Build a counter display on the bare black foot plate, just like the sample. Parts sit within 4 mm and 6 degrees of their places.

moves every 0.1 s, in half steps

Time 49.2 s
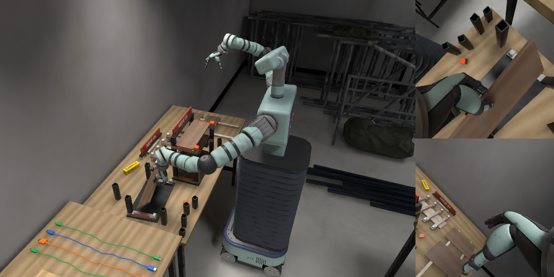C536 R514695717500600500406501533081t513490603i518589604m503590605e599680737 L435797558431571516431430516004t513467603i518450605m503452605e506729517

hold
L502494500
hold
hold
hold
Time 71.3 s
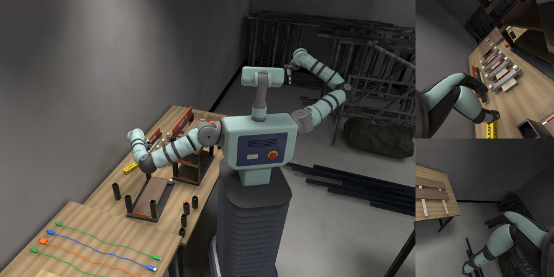C536 R623695674500600499485501599081t513490603i518589604m503590605e680680608 L415786612499600500485500401044t513489604i518433605m503432605e437733523

L488500479500504504500
L476504458501508510500
L462506437504512516500
L450508419506516520500
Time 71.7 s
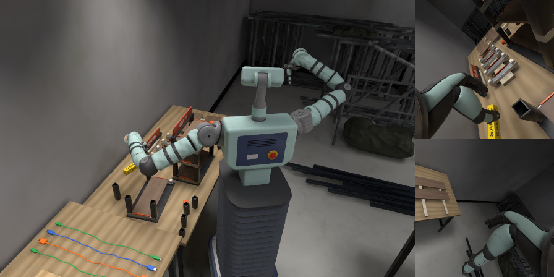C536 R623695674500600499485501599081t513490603i518589604m503590605e680680608 L409787604493600502479500402044t513489604i518433605m503432605e439734517

L441512407506518521500
L436514404506518521500
L438514404506518521500
L438514404506518523500
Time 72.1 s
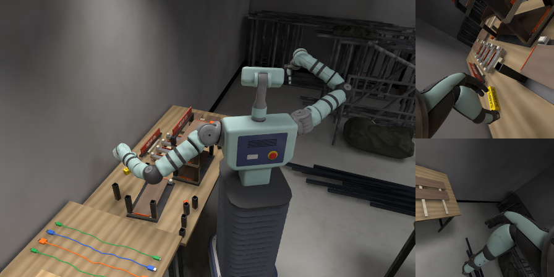C536 R623695673500600499485501599081t513490603i518589604m503590605e680680608 L395791584478597509466501406044t513489604i518433605m503432605e445738508

L438514404506518523500
L438512406508518521500
L448512419508514519500
L460512438506510516500
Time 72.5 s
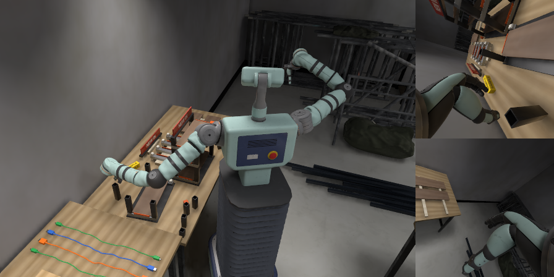C536 R623695673500600499485501599081t513490603i518589604m503590605e680680608 L382794564465592519454501411044t513489604i518433605m503432605e448741506

L476508464503506508500
L490504485500504504500
hold
L500498498
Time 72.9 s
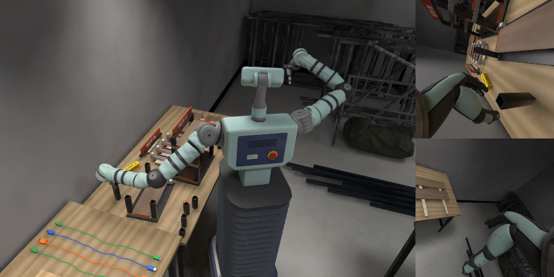C536 R623695673500600499485501599081t513490603i518589604m503590605e680680608 L378796559462590522451500413044t513489604i518433605m503432605e448742508

hold
hold
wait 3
L502498502
hold
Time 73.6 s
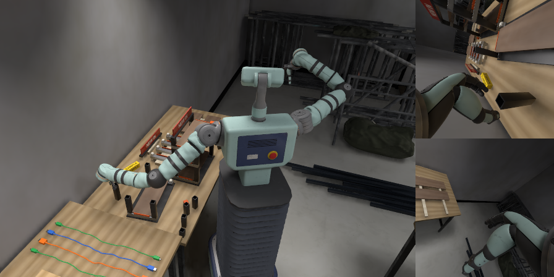C536 R623695673500600499485501599081t513490603i518589604m503590605e680680608 L378796559462590522451500413044t513489604i518433605m503432605e448742508

hold
L502496500
hold
L502498498t500496500i500503500m500503500
L502512498i500501500m500501500
L502528500t501491499i500504500m500502500
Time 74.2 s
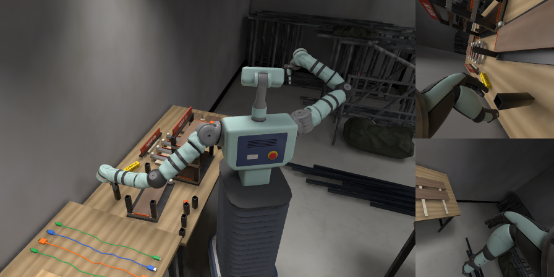C536 R623695673500600499485501599081t513490603i518589604m503590605e680680608 L378798560462590522451500413039t513486604i518434605m503434605e448743509

L500538500t500499500i500501500
L500542498t500495500i500504500m500503500
L500540498t500502500i500501500m500502500
L500532498t500497500i500502500
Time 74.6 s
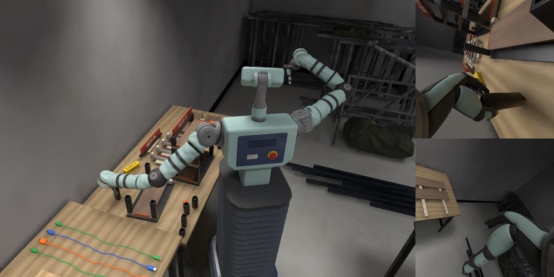C536 R623695673500600499485501599081t513490603i518589604m503590605e680680608 L378807560462590522451500413033t513482604i518437605m503436605e448747514

L502516500t500492498i500506499m500503499
Lt500496500i500505500m500505500
Lt500496500i500508500m500510500
L502496498t500505501i500509501m500511501
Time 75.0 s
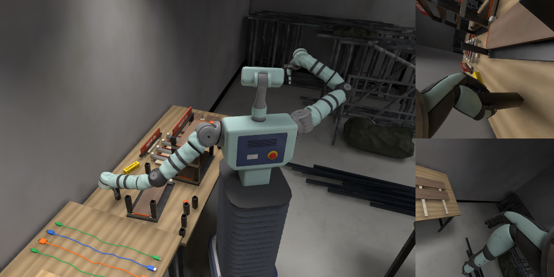C536 R623695673500600499485501599081t513490603i518589604m503590605e680680608 L378809560462590522451500413023t513479604i518444605m503443605e448748515

Lt500498500i500501500m500498500
Lt501488497i499501498m500496499
Lt501481495i499503497m500497498
Lt501485496i499506498m500502499
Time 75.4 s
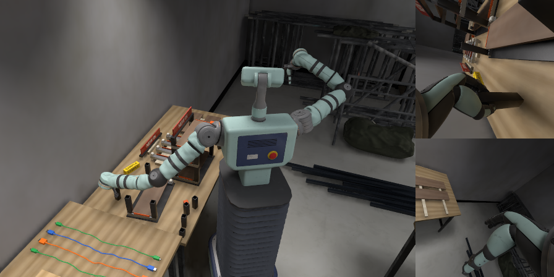C536 R623695673500600499485501599081t513490603i518589604m503590605e680680608 L378810560462590522451500413021t513475603i518442605m503441605e448748515

Li500512497m500506498
Lm500507498
hold
Lt501487496i499510497m501505499
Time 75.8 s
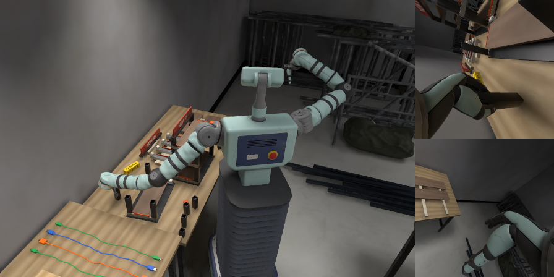C536 R623695673500600499485501599081t513490603i518589604m503590605e680680608 L378810560462590522451500413021t513476604i518444605m503442604e448748515

L500492500
L502470500
L508446499500504500500
L537434508500518500500
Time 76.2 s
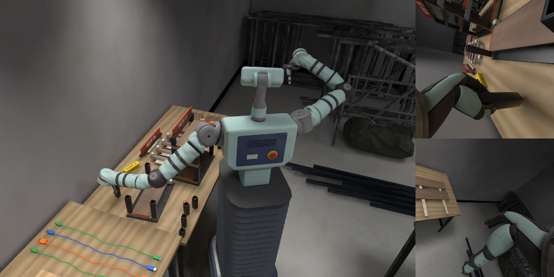C536 R622695673500600499485501599081t513490603i518589604m503590605e680680608 L379802560462590523448500414021t513476604i517444605m504442605e448746512

L568436521500534500500
L596456533502548500500
L615474541502558500500
L621482544500562500500
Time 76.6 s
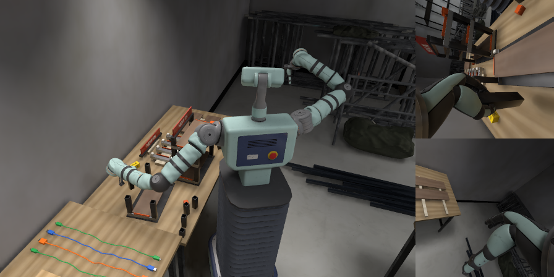C536 R623695673500600499485501599081t513490603i518589604m503590605e680680608 L398795567470590533425499434021t513476604i517444605m504442605e452744503

L623486546500564498500
L623490546502564498500
L623490544502564498500
L621488544500564498500
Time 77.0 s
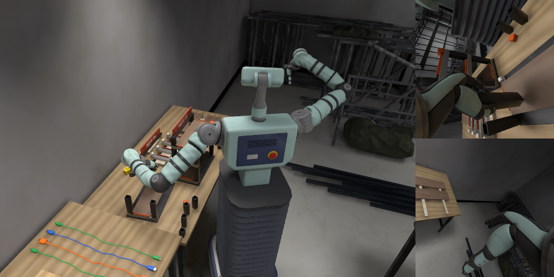C536 R623695673500600499485501599081t513490603i518589604m503590605e680680608 L428793579491590543402499481021t513476604i517444605m504442605e453743502

L615490543500560498500
L596492537502550498500
L571494527502538498500
L552506519500528498500
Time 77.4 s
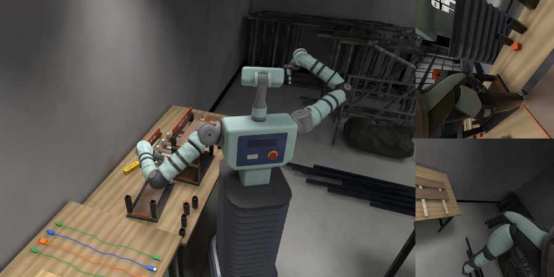C536 R623695674500600499485501599081t513490603i518589604m503590605e680680608 L446792586505590544401499513021t513476604i517444605m504442605e449743507

L537516512500520498500
L521514508502510500500
L506508501
L502502498
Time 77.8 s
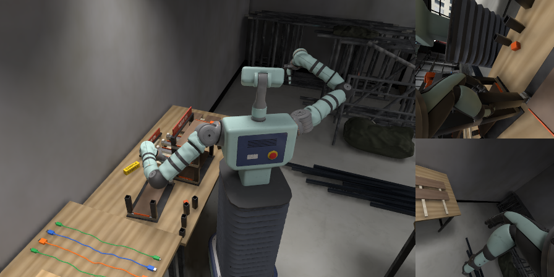C536 R623695673500600499485501599081t513490603i518589604m503590605e680680608 L451795588509590544402500521021t513476604i517444605m504442605e449745510

hold
L500498498
Lt502486496m499504499
hold
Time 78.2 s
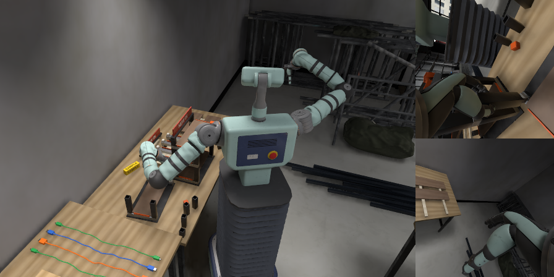C536 R623695673500600499485501599081t513490603i518589604m503590605e680680608 L451796588509590544402500521021t513476604i517444605m503442605e449745510

L502496498
hold
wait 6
L500498496
L500502498502500498500
